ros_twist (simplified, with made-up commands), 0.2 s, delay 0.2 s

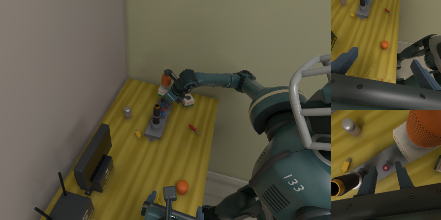R 405 -455 969, 37 -25 -90, -55 -84 0, 37. L 377 78 1130, -20 -74 -65, -96 27 -2, 110. Base. Camera 446 324 1719, -4 -70 -71, -100 -3 8

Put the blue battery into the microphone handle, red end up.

right_twist: {linear: {x: 0.005, y: 0.002, z: -0.016}, angular: {x: 0.00, y: 0.00, z: 0.00}}
right_gripper: {position: 0.037}
left_twist: {linear: {x: 0.000, y: 0.000, z: 0.000}, angular: {x: 0.00, y: 0.00, z: 0.00}}
left_gripper: {position: 0.110}
cmd_vel: {linear: {x: 0.000, y: 0.000}, angular: {z: 0.00}}
